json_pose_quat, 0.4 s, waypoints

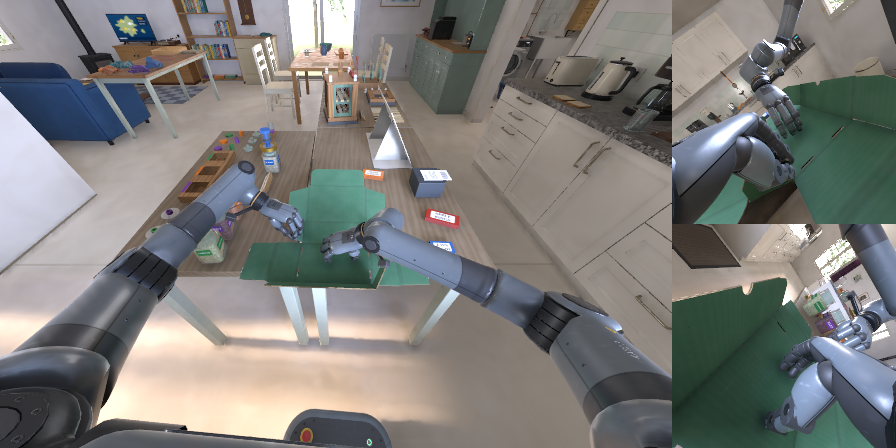R 555 20 840, 27 5 -96, -5 100 4, 60, tips 16 7 123, 27 84 124, 6 85 125, -16 85 121. L 604 178 876, -5 -31 -95, 19 93 -31, 0, tips 17 -37 124, 24 -53 125, 6 -53 125, -13 -51 122. Base. Head 4 45. Camera 126 5 1421, 70 5 -71, 7 -100 0
{"right": {"position": [0.555, 0.020, 0.840], "rotation": [0.138, -0.023, 0.990, 0.023], "gripper": 0.060, "thumb": [0.016, 0.007, 0.123], "index": [0.027, 0.084, 0.124], "middle": [0.006, 0.085, 0.125], "ring": [-0.016, 0.085, 0.121]}, "left": {"position": [0.604, 0.178, 0.876], "rotation": [0.012, -0.097, -0.983, 0.156], "gripper": 0.000, "thumb": [0.017, -0.037, 0.124], "index": [0.024, -0.053, 0.125], "middle": [0.006, -0.053, 0.125], "ring": [-0.013, -0.051, 0.122]}, "base": [0.000, 0.000, 0.000], "head": [0.069, 0.792]}

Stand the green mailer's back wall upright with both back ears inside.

{"right": {"position": [0.555, 0.017, 0.823], "rotation": [0.131, -0.026, 0.991, 0.023], "gripper": 0.058, "thumb": [0.017, 0.009, 0.124], "index": [0.027, 0.083, 0.125]}, "left": {"position": [0.607, 0.178, 0.873], "rotation": [0.015, -0.095, -0.983, 0.154], "thumb": [0.019, -0.055, 0.117], "index": [0.023, -0.045, 0.121], "middle": [0.006, -0.046, 0.122], "ring": [-0.012, -0.047, 0.120]}, "head": [0.067, 0.794]}
